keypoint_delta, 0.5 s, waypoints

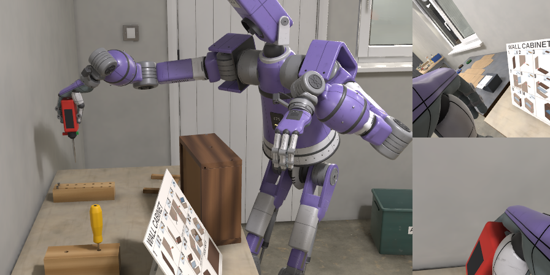R -448 477 1757, -11 98 -19, -91 -2 42, 33, tips -4 22 121, 21 65 124, 5 73 126, -15 67 122. L 184 468 1302, -11 97 -23, 40 26 88, 35, tips 15 -22 124, 21 -71 125, 4 -72 125, -13 -72 122. Base. Camera 791, 0 29 96, 100 1 0

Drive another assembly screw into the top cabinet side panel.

R441555540452499511500498527t514548479i499475489m500481494r503490497 L500500500502501504499499496t500500500i499499500m500499500r500501500 B500500500
